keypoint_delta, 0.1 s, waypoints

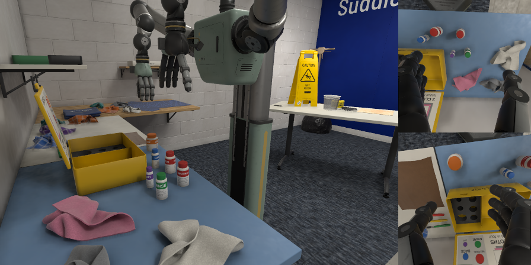R -258 127 1049, -4 100 -3, 51 0 -86, 87, tips 0 -57 145, 23 48 147, 0 48 147, -23 48 147. L -68 50 710, 1 100 0, 49 -1 -87, 126, tips 0 76 145, 23 -74 147, 0 -74 147, -23 -74 147. Base. Camera 412, 0 28 96, 100 -1 0

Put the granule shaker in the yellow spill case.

R490537507521502490505499516t500511499i500495500m500495500r500495500 L499500500501500499502500499 B500500500
